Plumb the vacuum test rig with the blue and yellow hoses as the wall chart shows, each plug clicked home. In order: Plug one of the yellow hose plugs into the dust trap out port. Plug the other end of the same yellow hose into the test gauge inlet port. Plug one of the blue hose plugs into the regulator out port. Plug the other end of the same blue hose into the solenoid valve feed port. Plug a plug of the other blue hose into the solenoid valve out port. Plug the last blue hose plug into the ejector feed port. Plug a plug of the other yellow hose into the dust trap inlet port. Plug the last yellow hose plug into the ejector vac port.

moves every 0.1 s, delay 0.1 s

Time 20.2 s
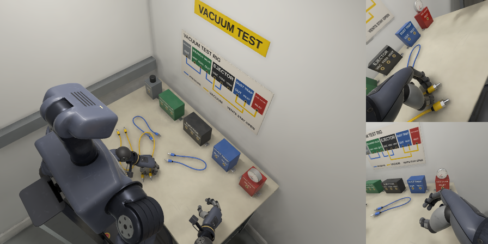C553 R525779347469567567584487552026t515526625i524567625m506568625r490540566l479539560e454750258 L458809401502600495402501479020t515471624i524436625m507436625r490460566l479461560e358754376

L500502500t500495500i500505500m500505500
Lt500495500i500505500
Lt500494500i500505500m500505500
Lt500498499i500501500m500505500
Lm500505500
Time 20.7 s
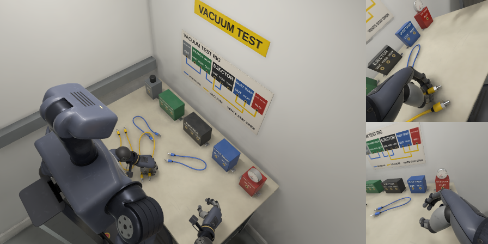C553 R525779347469567567584487552026t515526625i524567625m506568625r490540566l479539560e454750258 L458809400501600495402500479011t515469625i524442626m507443625r490460566l479461560e358754376

Lt501490498i499505499m499502499
Lt502480495i498509497m499505497r500500497l500500498
Lt503472490i497513495m499509495
Lt503471489i497514495r500500497l501500497
Lm499511495r500500497
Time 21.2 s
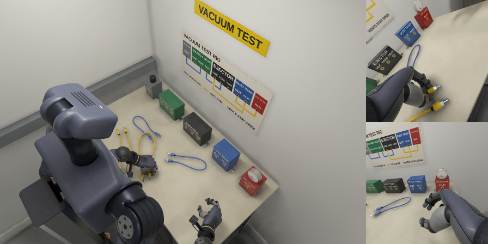C553 R525779347469567567584487552026t515526625i524567625m506568625r490540566l479539560e454750258 L458809400501600495402500479008t515467625i524443626m506445625r490460564l479461558e358754376

Lr500500497l501499497
Li497514494m499511494r500500497
Lt503472489r500500497l500500498
Lr500500497l500500498
hold
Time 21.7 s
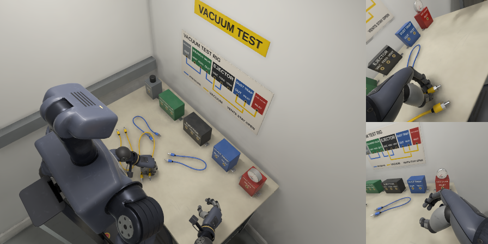C553 R525779347469567567584487552026t515526625i524567625m506568625r490540566l479539560e454750258 L458809400501600495402500479007t515466625i523443626m507445625r491460560l479460554e358754376

Lr499499498l500499498
hold
hold
Lr500498499l500499499
hold
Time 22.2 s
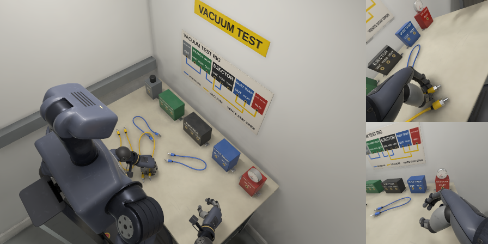C553 R525779347469567567584487552026t515526625i524567625m506568625r490540566l479539560e454750258 L458809400501600495402500479008t515466625i523443626m507445625r490459557l479459552e358754376

hold
hold
hold
hold
hold
